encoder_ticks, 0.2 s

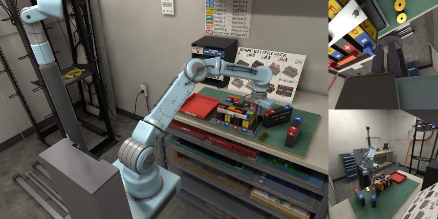R joints 3 55 -44 67 12 84 -50, 643 -258 155, 0 -1 -100, -34 -94 1, 9. Torso joints 581. Base. Camera -374 -525 836, 64 54 -54, 60 -80 -9
2084,2674,1547,2814,2190,3004,1479,9,581,0,0,2048

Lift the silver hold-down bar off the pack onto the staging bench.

2054,2689,1512,2790,2203,3040,1612,17,581,0,0,2048
